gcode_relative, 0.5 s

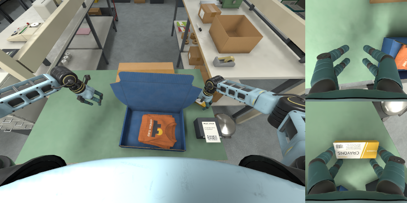R 495 -325 17, 0 0 -100, -63 -78 0, 90, tips 18 -53 131, 19 53 131, -19 44 132, -19 -43 133. L 437 321 152, 9 -9 -99, -7 -99 8, 31, tips 19 24 131, 19 -24 131, -19 -24 131, -19 24 131. Base. Head 0 60. Camera 120 0 698, 50 0 -87, 0 -100 0

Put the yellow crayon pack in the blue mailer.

T1 G91 G1 X-15.0 Y-5.0 Z65.1 A0.0 B0.0 C0.0 S75.3
T2 G91 G1 X0.0 Y0.0 Z0.0 A0.0 B0.0 C0.0 S31.6
